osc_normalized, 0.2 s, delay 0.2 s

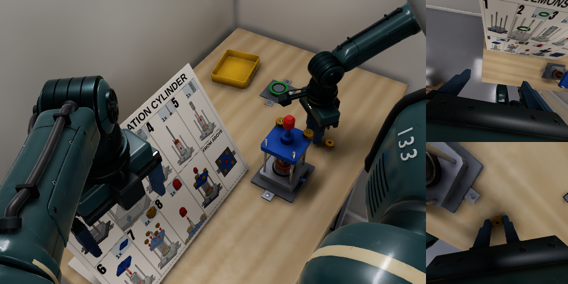R 364 -267 21, 0 0 -100, 84 -54 0, 27. L 385 262 316, 0 0 -100, 0 -100 0, 110. Base. Camera 88 381 794, 46 -47 -76, -76 -64 -6

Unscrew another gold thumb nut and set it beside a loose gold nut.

[-0.022, 0.086, 0.289, 0.001, -0.004, -0.222, 0.51, 0.000, 0.000, 0.000, 0.000, 0.000, 0.000, -1.00, 0.000, 0.000, 0.000]
